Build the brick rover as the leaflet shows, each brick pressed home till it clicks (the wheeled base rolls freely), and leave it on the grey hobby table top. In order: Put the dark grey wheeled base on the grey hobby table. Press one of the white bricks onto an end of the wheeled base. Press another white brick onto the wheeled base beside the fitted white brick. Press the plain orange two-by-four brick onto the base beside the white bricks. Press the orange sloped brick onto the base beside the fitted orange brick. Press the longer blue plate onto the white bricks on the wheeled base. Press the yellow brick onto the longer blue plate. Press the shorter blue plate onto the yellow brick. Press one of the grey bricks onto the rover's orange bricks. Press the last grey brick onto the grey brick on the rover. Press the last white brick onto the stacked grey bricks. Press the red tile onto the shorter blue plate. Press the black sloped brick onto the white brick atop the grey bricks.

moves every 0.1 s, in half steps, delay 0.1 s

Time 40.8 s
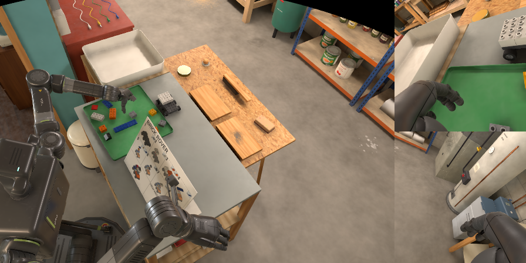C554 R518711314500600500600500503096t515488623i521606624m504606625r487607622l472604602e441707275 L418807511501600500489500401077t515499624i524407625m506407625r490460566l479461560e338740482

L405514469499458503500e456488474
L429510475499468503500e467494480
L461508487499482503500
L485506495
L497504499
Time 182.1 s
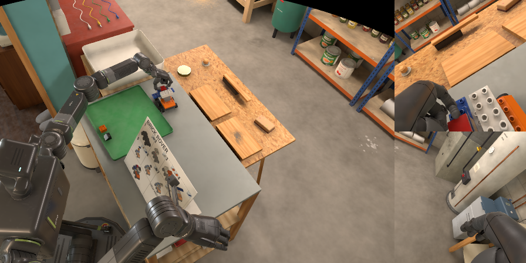C554 R518711314500600500600500503096t515488623i521606624m504606625r487607622l472604602e441707275 L471800539501598481414491450016t516475607i518433609m507455563r490457556l478458551e388753489

L497498499
hold
hold
L499490498
L499486498
L499486496
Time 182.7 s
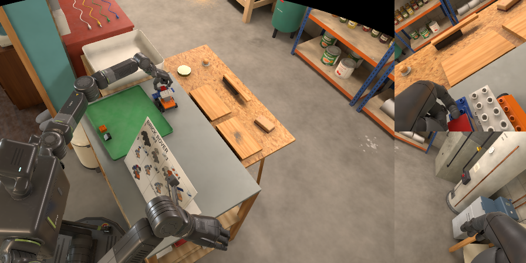C554 R518711314500600500600500503096t515488623i521606624m504606625r487607622l472604602e441707275 L471800540501598481414491450016t516475607i518433609m507455563r490457556l478458551e388753489

hold
L499498496
hold
L499502496
L497502497
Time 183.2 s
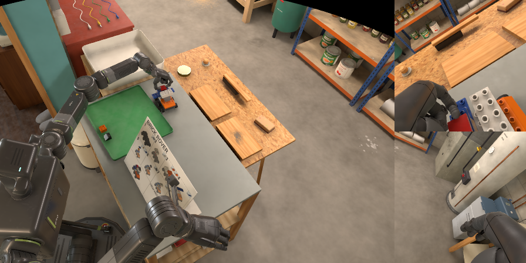C554 R518711314500600500600500503096t515488623i521606624m504606625r487607622l472604602e441707275 L471800539501598481414491450016t516475607i518433609m507455563r490457556l478458551e388753489

hold
hold
hold
L499490498
L499484498
L499472498
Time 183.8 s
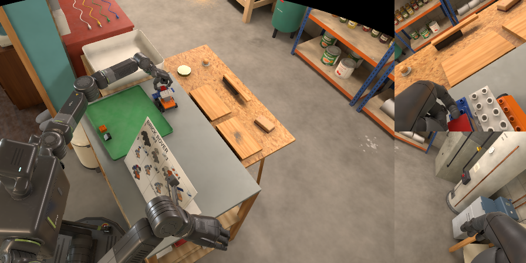C554 R518711314500600500600500503096t515488623i521606624m504606625r487607622l472604602e441707275 L471799539501598481414491450016t516475607i518433609m507455563r490457556l478458551e388753489

L497468497e500486500
L497472497
L497482497
hold
hold
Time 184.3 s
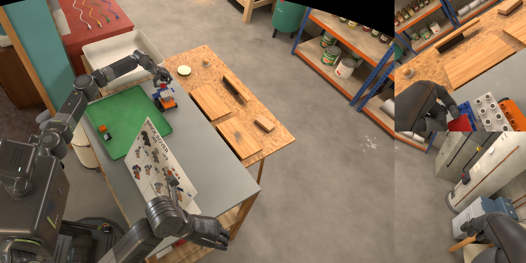C554 R518711314500600500600500503096t515488623i521606624m504606625r487607622l472604602e441707275 L471795539501598481414491450016t516475607i518433609m507455563r490457556l478458551e388751489

hold
L499512498502500495500
L497526499503500490500
L496530500
L497520497
L499510496
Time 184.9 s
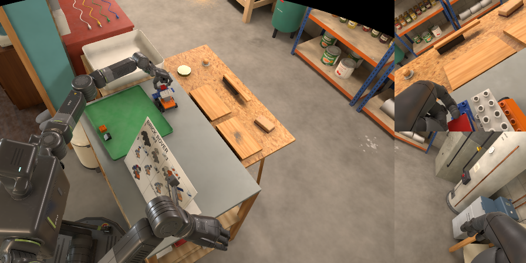C554 R518711314500600500600500503096t515488623i521606624m504606625r487607622l472604602e441707275 L471799539505598482414495450016t516475607i518433609m507455563r490457556l478458551e385752489

L499504496502500499500t499492496
L499500498
hold
hold
hold
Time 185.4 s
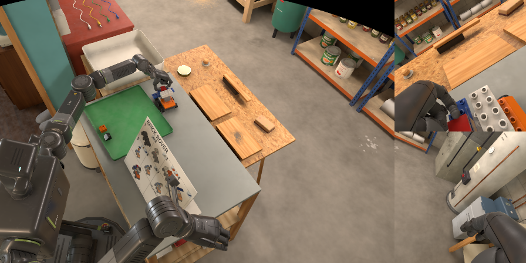C554 R518711314500600500600500503096t515488623i521606624m504606625r487607622l472604602e441707275 L471801539505598483414496450016t516475607i518433609m507455563r490457556l478458551e385753489

Lt500496498i501506497
Lt501500500i500501500
Lt500501500i500499500
Lt500502500i500498500
Lt499503500i500497500
Lt499504500i499497500
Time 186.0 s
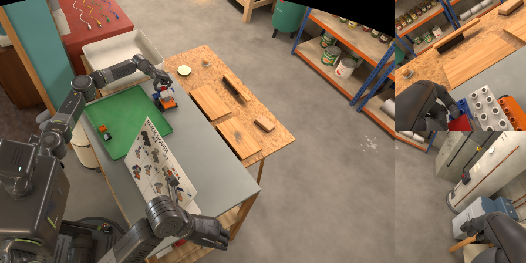C554 R518711314500600500600500503096t515488623i521606624m504606625r487607622l472604602e441707275 L471801539505598483414496450018t516476607i518432609m507455563r490457556l478458551e385753489

Lt499507500i499491499m500501505r500500503l500500502
Lt500505500i499493499m500501506r500500504l501502505
Lt501503499m500500506r500501503l501503505
Lm499500506r500502506l501502505
L497486497504500500500m499501505r500501504l500500503
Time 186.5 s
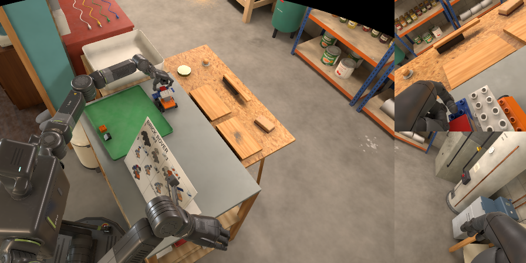C554 R518711314500600500600500503096t515488623i521606624m504606625r487607622l472604602e441707275 L471801539505598483414496450029t516483607i517423608m507455569r490458560l479460556e385753489

L495472498515500505500m500501504l500500502
L492460496522502507500r500500502l500500502
L492456496527502509500m500500501r500501502
L492464496522500507500
L495478498
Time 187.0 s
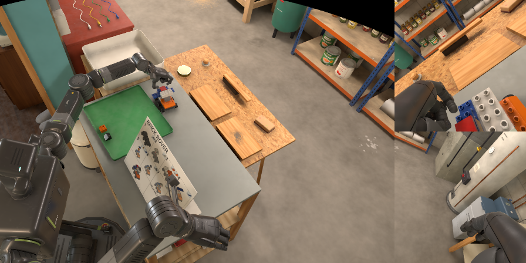C554 R518711314500600500600500503096t515488623i521606624m504606625r487607622l472604602e441707275 L470795540501600494413499450028t516483606i517423608m506456574r490459565l478461559e382751490

L497492499504500500500
L497496499r500500501
hold
hold
hold
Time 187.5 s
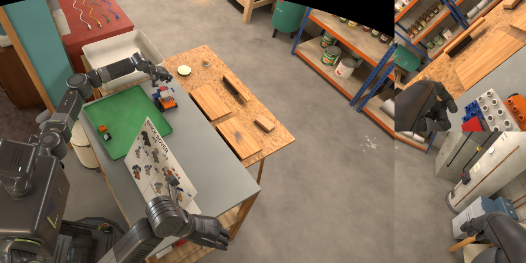C554 R518711314500600500600500503096t515488623i521606624m504606625r487607622l472604602e441707275 L469793540500600500413500450028t516483606i517423608m506456574r490460566l478460559e381751490

Lt513493503i500493502m500500506r500500501
Lt538475502i501471507m499490532r499500516l501501506
Lt550455491i503446498m497447551r496474548l497493530
Lt540440475i507448491m498402530r493422547l487459544
Lt510438467i508467487m500401496r493402517l480422523
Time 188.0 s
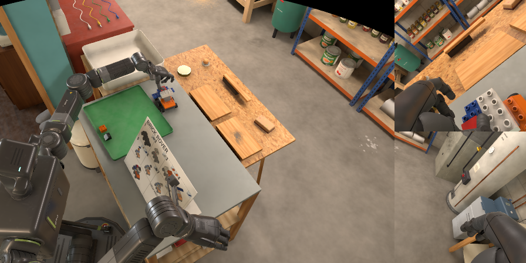C554 R518711314500600500600500503096t515488623i521606624m504606625r487607622l472604602e441707275 L469793540500600500413500450037t567443601i519373610m504409627r487436614l476454590e381751490

Lt490454473i507487491r496424488l483429501
Lt491477484i504493494m501487490l493464490
Lt491495499i499506506m500506504r500491492l498489492
Lt495513510i492536524m499545520r501519512l500504503
Lt486528514i490570528m500587501r503566515l507536511
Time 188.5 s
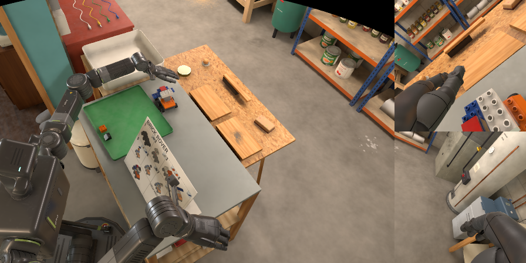C554 R518711314500600500600500503096t515488623i521606624m504606625r487607622l472604602e441707275 L469793540500600500413500450021t559402579i523369610m504364616r483364605l459385593e381751490

Lt476541508i494580516m502593465r506594483l516571493
Lt467544495i499555503m502560454r506576450l516568465
Lt477530493i501526497r504535450l506539460
Lt486517495l505509472
Lt494506498m500501494r501500493
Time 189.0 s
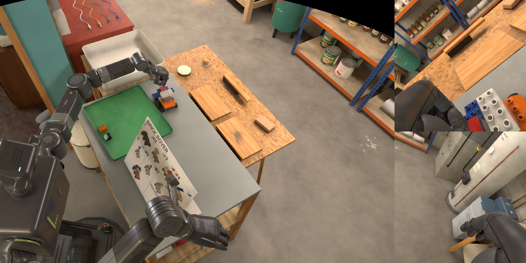C554 R518711314500600500600500503096t515488623i521606624m504606625r487607622l472604602e441707275 L469793540500600500413500450000t525453582i517447626m506456580r490460568l476461565e381751490

Li500503499m500500495r500500498l502500495
L494500496t498502499i501505499m500500495l501500498
L491504493
L491508493
L496512495
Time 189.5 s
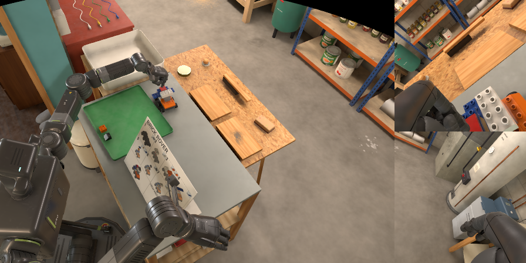C554 R518711314500600500600500503096t515488623i521606624m504606625r487607622l472604602e441707275 L468794539500600500413500450000t521456581i518453624m506457574r490460566l478461560e380751490

L499518498
L499522498
L497522499
L497522497i499498501
L496522500
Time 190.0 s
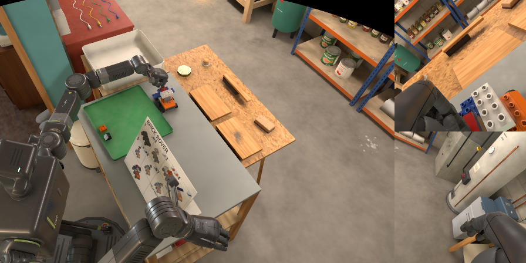C554 R518711314500600500600500503096t515488623i521606624m504606625r487607622l472604602e441707275 L469797539501600500413501450000t521456580i518455623m506457574r490460566l478461560e379751490

hold
L494512500i499495502
L494504500
L494496500i499494502
L497488499i499494502
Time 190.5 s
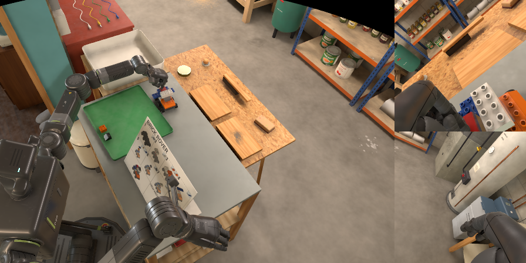C554 R518711314500600500600500503096t515488623i521606624m504606625r487607622l472604602e441707275 L468797539501600500413501450000t521456580i517454624m506457574r490460566l478461560e379752490

L499476498
L499468496i499497501
L498468494i500502499
L499478496
L497488499
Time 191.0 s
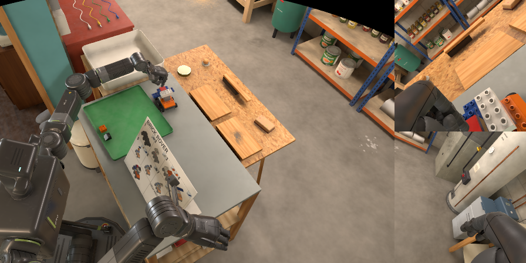C554 R518711314500600500600500503096t515488623i521606624m504606625r487607622l472604602e441707275 L468792539500600500413500450000t521456580i517451625m506457574r490460566l478461560e379751490

Li500502500
Li500501500
hold
L499496496
Lt500499502i500497501
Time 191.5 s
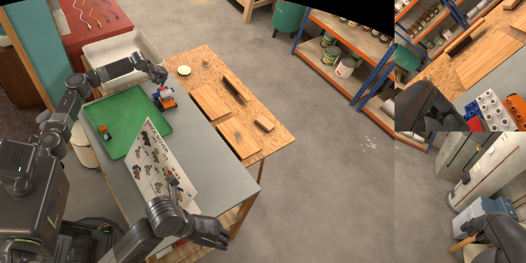C554 R518711314500600500600500503096t515488623i521606624m504606625r487607622l472604602e441707275 L468792539500600500413500450000t521456580i517452624m506457574r490460566l478461560e379751490

Lt499501518i498483504
Lt496519538i497462504
Lt495542541i498452500
Lt496553525i500459495l501500500
Lt498538507
Lt499519498
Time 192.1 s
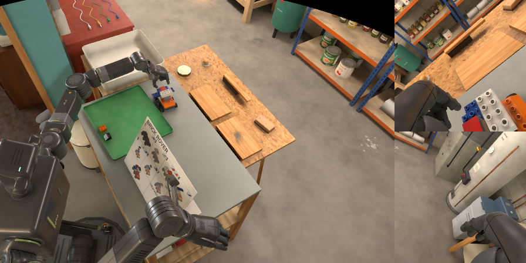C554 R518711314500600500600500503096t515488623i521606624m504606625r487607622l472604602e441707275 L468792539500600500413500450046t516491625i515406627m506457574r490460566l478461560e379751490

Lt499508498
hold
hold
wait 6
L474498486500512500500t500491502i499502500
L447502473500524500500t500485502i499508500
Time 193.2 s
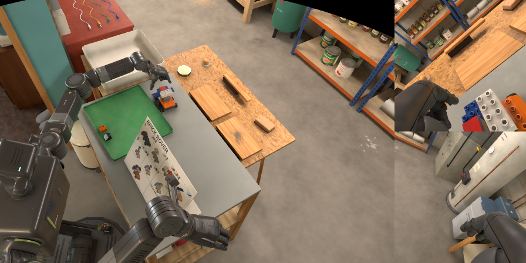C554 R518711314500600500600500503096t515488623i521606624m504606625r487607622l472604602e441707275 L468792539500600500412500452068t515511623i515400626m506457574r490460566l479461560e378751490

L414504457500540500500t500484501i500510500
L395506447500550500500t500488500
L382506441498556501500t500490499i500507499e386500485
L380510436498558501500t500488500i500510500e392506478
L384512428498560501500t500494500i500511500e398512474
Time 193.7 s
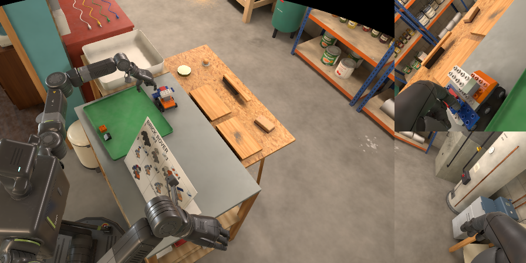C554 R518711314500600500600500503096t515488623i521606624m504606625r487607622l472604602e441707275 L444794527500600501401500488040t515490624i515415625m506457574r490460566l479461560e353750488

L390516417498562501500t500496500i500505500e405512469
L406518403498562501500t500497500i500505500e418514469
L419524391498562501500
L431528383498562501500t500502500i500501500
L436528381498562501500t501494499i501508499m500500499r500500499l500500499
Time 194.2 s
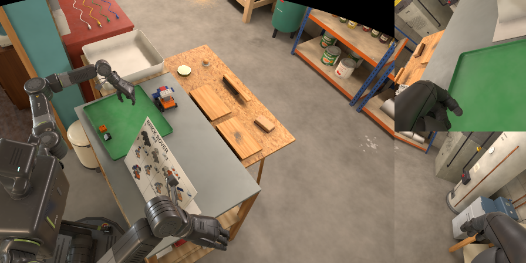C554 R518711314500600500600500503096t515488623i521606624m504606625r487607622l472604602e441707275 L423799505500600501407500537030t515485624i515423626m506457574r490460566l479461560e334753481

L438528380498562501500t500499500i500501500m500500501r500499500
L439528382498560501500t500495500i500505500m501500500r500500499
L439530382498560501500t500501500i500497500m500500501r500500501l501500500e462516472
L444528389498556501500t500501500i500498500
L454522406498548501500
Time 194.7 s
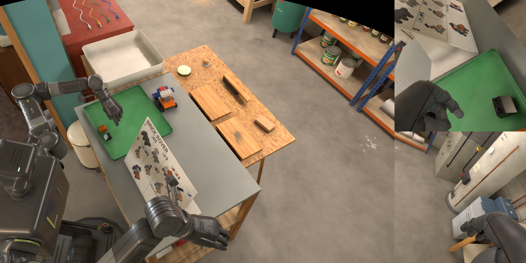C554 R518711314500600500600500503096t515488623i521606624m504606625r487607622l472604602e441707275 L408806478501600501435500576027t515482624i515425625m506457574r490460566l479461559e323756473

L465514430499536503500
L480512458499522503500
L491508482
hold
hold
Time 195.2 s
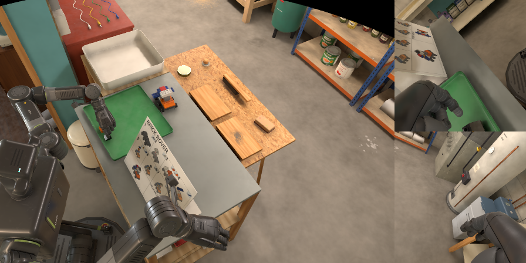C554 R518711314500600500600500503096t515488623i521606624m504606625r487607622l472604602e441707275 L403809469500600500449500586028t515483624i515424625m506457574r490460566l479461559e321756472

hold
hold
hold
L502500499
L504500499
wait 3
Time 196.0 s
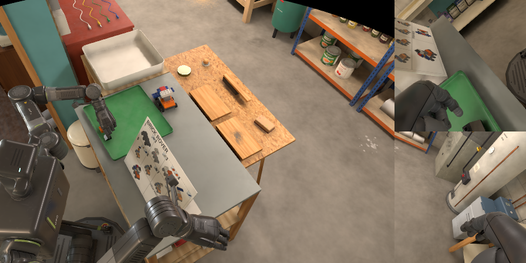C554 R518711314500600500600500503096t515488623i521606624m504606625r487607622l472604602e441707275 L404809469500600500448500586028t515483624i515424625m506457574r490460566l479461559e321756472

L501516497t500499500
L499532498t500495500i500505500m500500499r500500499
L499538498t500498500i500502500m500499500r500500499
L500528500t500494499i500506499m500500499
L502514499t500501500i500499500m500500501r500500501
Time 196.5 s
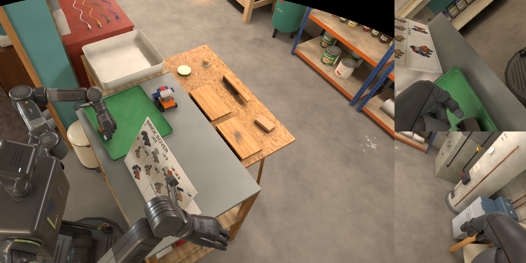C554 R518711314500600500600500503096t515488623i521606624m504606625r487607622l472604602e441707275 L404816469500600500448500586023t515480624i516427625m506456574r490460566l479461559e322756473

L501504497
hold
hold
hold
Lt500495500i499505500
hold
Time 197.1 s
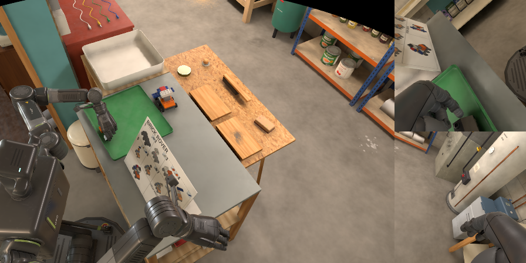C554 R518711314500600500600500503096t515488623i521606624m504606625r487607622l472604602e441707275 L404816469500600500448500586024t515480624i515426626m506457575r490460567l479461559e322756473

Li500505500
Lt500496500i500506500
Li500506500
Lt500500501i500503500
Lt501489497i502512496m500500498r500500498l500500499
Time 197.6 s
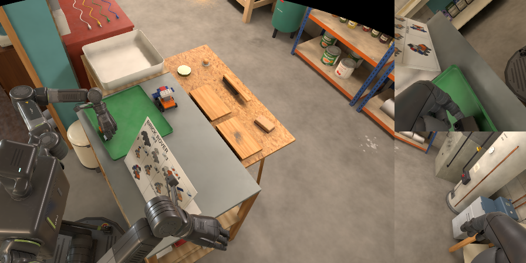C554 R518711314500600500600500503096t515488623i521606624m504606625r487607622l472604602e441707275 L404816469500600500448500586017t515476625i515432626m506457575r490460567l479461559e322756473

Lt502475492i504524491m500500497r500500497l500500498
Lt504465486i506532486m500500497l501500497
Li505531486m500500497r500500497
L503486501500498500500t504466487i506532486m500500497r500500497l501499497
L508466504500496500500m500500497r500500497e500506500
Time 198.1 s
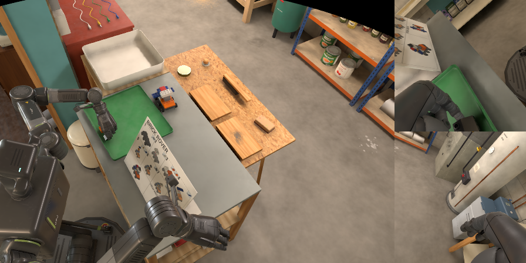C554 R518711314500600500600500503096t515488623i521606624m504606625r487607622l472604602e441707275 L404816469500600500448500586014t515474624i515434625m506456570r490460562l479461556e322756473

L527450520500484500500m500500497r500500497l500500498e509504507
L555444546500466500500t503466486m500500497r500500497l500500498
L584448571500448500500
L600454584500440500500m500500497r500499497l500499498
L605458587502436499500
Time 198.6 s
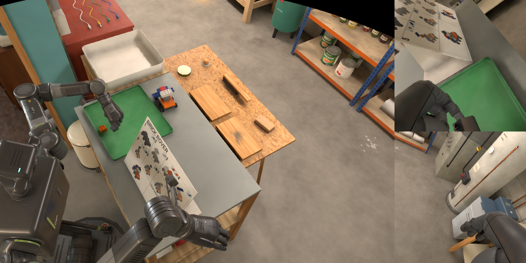C554 R517711314500600500600500503096t515488623i521606624m504606625r487607622l472604602e441707275 L415805479500600500429500571014t515474624i515434625m506456566r490460559l479460553e326756476

L606458589502436499500
L605458587502436499500i506533486m500499498r499499499l500499499
L603458588502436499500
L606458589502434499500
L606456589502434499500m500499499r500499499l500499499
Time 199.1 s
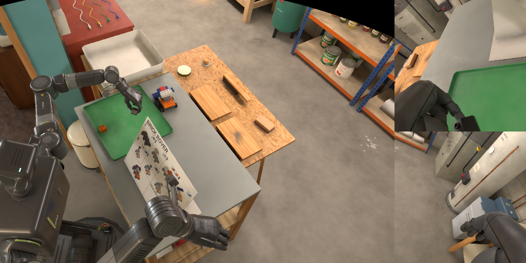C554 R518711314500600500600500503096t515488623i521606624m504606625r487607622l472604602e441707275 L440796500499600499404500526014t515473624i516433625m506456563r490459557l478459551e343752485

L606458589502436499500
L606458589504436499500
L600458586504436499500
L597460583504438499500
L582468570502448499500
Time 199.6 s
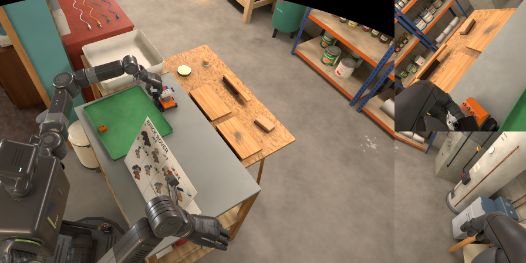C554 R518711314500600500600500503096t515488623i521606624m504606625r487607622l472604602e441707275 L467786522500600499405500470014t515473624i516433625m506455562r490458556l478458551e372751490

L562480552502462499500e585496498
L535490532504476500500e550494496
Le522492501
L500500504
hold
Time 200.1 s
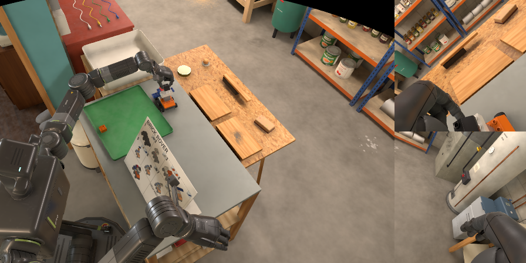C554 R518711314500600500600500503096t515488623i521606624m504606625r487607622l472604602e441707274 L476784530500600500412500453014t515473624i516433625m506455562r490458556l478458551e383750490

hold
hold
L499496496
L499498496
L497508497497498499500
L497522499497496499500
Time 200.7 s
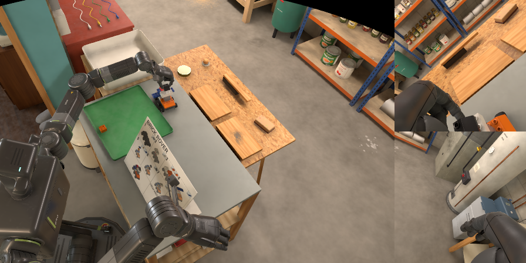C554 R518711314500600500600500503096t515488623i521606624m504606625r487607622l472604602e441707275 L476784530500600501412500453014t515473624i516433625m506455562r490458556l478458551e383750490

L497524499
L499518498
L499508498
L499504498t505467487r500499500
L497502497
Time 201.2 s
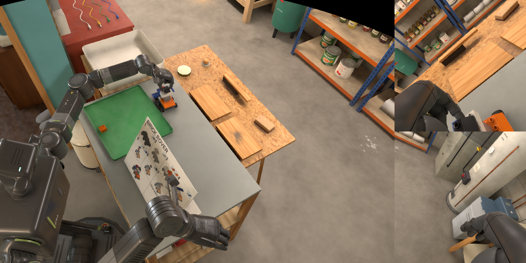C554 R518711314500600500600500503096t515488623i521606624m504606625r487607622l472604602e441707275 L476789530500600500413500452014t515473624i516433625m506455562r490458556l478458551e382751490

L497502497
hold
hold
hold
hold
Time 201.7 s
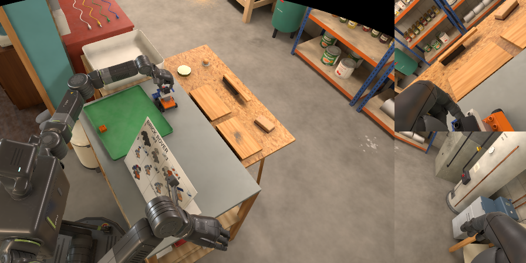C554 R518711314500600500600500503096t515488623i521606624m504606625r487607622l472604602e441707275 L476789530500600500413500452015t516473624i516433625m506455562r490457556l478458551e382751490

L499506498t505460481i507540480
L499512498t505458480i507541478
L497518499t506458479i508541478
L498524501
L498528501
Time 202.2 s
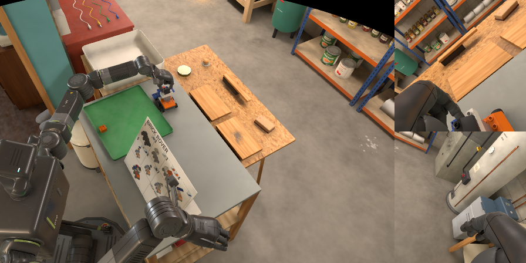C554 R518711314500600500600500503096t515488623i521606624m504606625r487607622l472604602e441707275 L476790530501600500412501452014t516473624i515433625m506455562r490457556l478458551e382751490

L500530500
Lt505459480i509542478
hold
L499520503
L499512503
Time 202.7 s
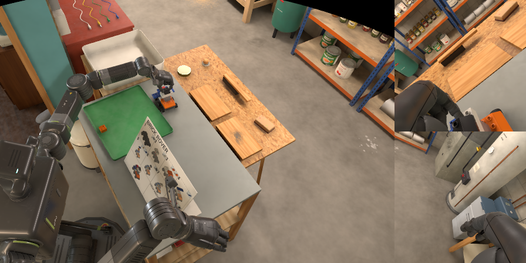C554 R517711313500600501600500503096t515488623i521606624m504606625r487607622l472604602e441707275 L476791529502600500413502452013t515472623i515433625m506455562r490457556l478458551e382751490

L499506503
L501500502499500503500
hold
hold
hold
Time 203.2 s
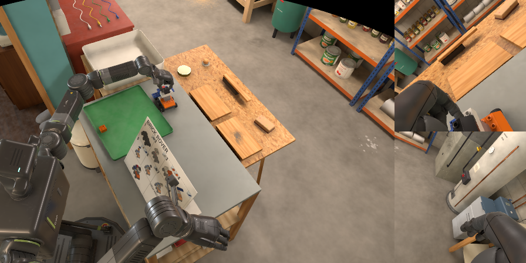C554 R518711314500600500600500503096t515488623i521606624m504606625r487607622l472604602e441707275 L475790530501600499413500452014t515472623i515433625m506455562r490457556l478458551e382751490

L499500498t504468488i506534486
L499498498t501489497i502512497
Lt500501500i500499500
L501496497i499498500
L499494496t500500499i500497500
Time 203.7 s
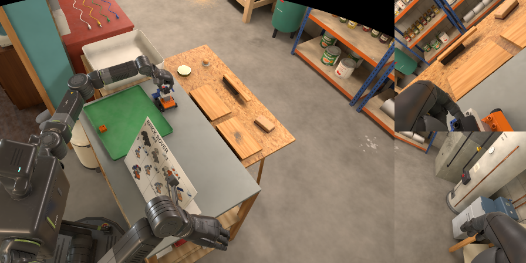C554 R518711314500600500600500503096t515488623i521606624m504606625r487607622l472604602e441707275 L476790530500600499413500452017t515475624i515432625m506455562r490457556l478458551e382751490

L499488496t500501500i500498500
L495468493t500506500i500494500m500501502r500501501l500501501
L487446483t500513500i500489500m500501505r500503503
L462440455t500516500i500485500m500501506r500502506l501502505
L435446424t500517500i500483500m500500506l501501504
